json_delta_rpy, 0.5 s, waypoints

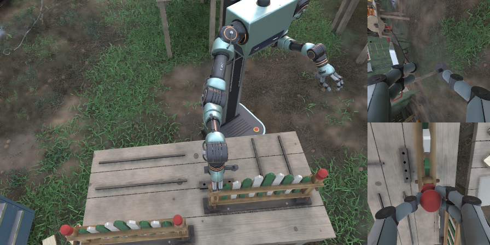R 539 -660 331, 7 -3 -100, 87 -49 8, 18, tips 0 -17 145, 12 18 147, -12 19 147. L 456 263 208, 77 4 -64, -64 -1 -77, 48, tips 0 33 145, 12 -32 146, -12 -32 146. Base. Camera 813 -914 1323, -50 26 -82, 56 83 -8

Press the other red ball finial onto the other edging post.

{"right": {"position": {"x": -1.2, "y": 1.1, "z": -18.1}, "rotation": {"roll": 0.5, "pitch": -0.3, "yaw": 0.0}, "grip": 0.03, "thumb": {"thumb_x": 0.0, "thumb_y": 20.8, "thumb_z": -9.2}, "index": {"index_x": 0.0, "index_y": -18.4, "index_z": -7.5}, "middle": {"middle_x": 0.0, "middle_y": -16.3, "middle_z": -6.6}}, "left": {"position": {"x": -0.4, "y": 0.9, "z": -0.1}, "thumb": {"thumb_x": 0.0, "thumb_y": 0.1, "thumb_z": 0.0}, "index": {"index_x": 0.0, "index_y": -0.6, "index_z": -0.4}, "middle": {"middle_x": 0.0, "middle_y": -0.3, "middle_z": -0.1}}, "base": {"forward": 0.0, "left": -0.2, "turn_left": 0.0}}
